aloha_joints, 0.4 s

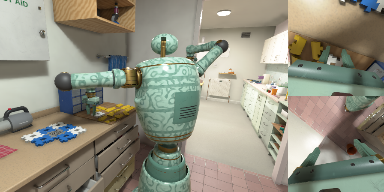R joints 35 137 -20 114 164 -99 33, 326 -467 328, 0 0 -100, 0 100 0, 110. L joints 86 82 -88 122 109 -96 22, 400 384 57, 0 1 -100, 75 66 1, 38. Torso joints 236. Base. Camera -662 593 445, 83 -50 -24, -51 -86 4
[1.509, 1.428, -1.530, 2.135, 1.908, -1.679, 0.378, 0.34, 0.614, 2.394, -0.341, 1.990, 2.855, -1.725, 0.583, 1.00, 0.236, 0.000, 0.000, 0.000]

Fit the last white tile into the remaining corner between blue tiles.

[1.616, 1.171, -1.625, 2.064, 1.927, -1.708, 0.623, 0.34, 0.619, 2.397, -0.341, 1.989, 2.861, -1.729, 0.581, 1.00, 0.235, 0.000, 0.000, 0.000]
